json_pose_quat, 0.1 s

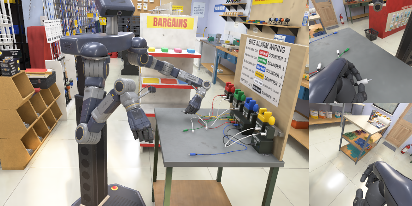R 423 -343 184, 19 18 -97, 70 -71 0, 8, tips 17 30 106, 18 63 108, 7 44 74, -10 40 66, -21 39 60. L 358 387 37, -49 -11 -86, -23 97 1, 0, tips 18 -35 106, 19 -56 108, 6 -45 65, -10 -42 58, -21 -41 53. Base. Camera 792 -1163 661, -37 87 -33, 91 41 5
{"right": {"position": [0.423, -0.343, 0.184], "rotation": [0.049, -0.917, -0.377, -0.121], "gripper": 0.008, "thumb": [0.017, 0.030, 0.106], "index": [0.018, 0.063, 0.108], "middle": [0.007, 0.044, 0.074], "ring": [-0.010, 0.040, 0.066], "little": [-0.021, 0.039, 0.060]}, "left": {"position": [0.358, 0.387, 0.037], "rotation": [0.259, 0.115, -0.959, 0.025], "gripper": 0.000, "thumb": [0.018, -0.035, 0.106], "index": [0.019, -0.056, 0.108], "middle": [0.006, -0.045, 0.065], "ring": [-0.010, -0.042, 0.058], "little": [-0.021, -0.041, 0.053]}, "base": [0.000, 0.000, 0.000]}

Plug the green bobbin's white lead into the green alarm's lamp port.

{"right": {"thumb": [0.017, 0.031, 0.106], "middle": [0.007, 0.043, 0.073], "little": [-0.021, 0.039, 0.059]}, "left": {"position": [0.375, 0.390, 0.047], "rotation": [0.256, 0.183, -0.948, 0.038], "thumb": [0.020, -0.054, 0.095], "index": [0.023, -0.039, 0.096], "middle": [0.006, -0.045, 0.064], "ring": [-0.010, -0.043, 0.057], "little": [-0.021, -0.041, 0.052]}}
